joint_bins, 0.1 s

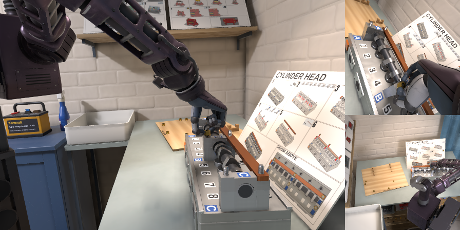R joints 57 124 -95 113 82 -18 17, 238 -534 132, 0 0 -100, 94 -34 0, 8, tips 15 25 90, 16 54 91, 5 38 58, -8 35 52, -18 33 48. Torso joints 694. Base. Camera -203 -811 294, 74 64 -21, 65 -76 -5

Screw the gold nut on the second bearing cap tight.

128 128 128 128 128 128 128 21 126 128 128 131 126 128 128 128 128 128 128 128 128 128 128 128 128 128 128
